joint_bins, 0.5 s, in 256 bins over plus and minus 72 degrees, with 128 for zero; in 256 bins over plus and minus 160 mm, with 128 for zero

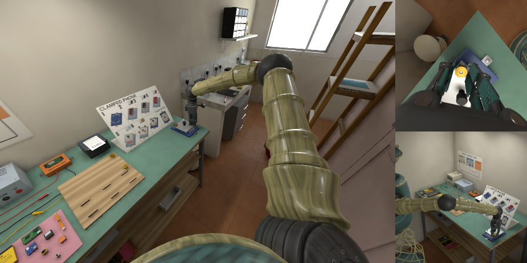R joints 119 42 34 78 121 63 148, 858 -447 59, -1 -1 -100, -77 64 0, 31. Torso joints 594. Base. Camera 124 -45 634, 67 -40 -62, -51 -86 0

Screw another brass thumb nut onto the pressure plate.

123 133 140 128 118 134 35 71 128 128 128 128
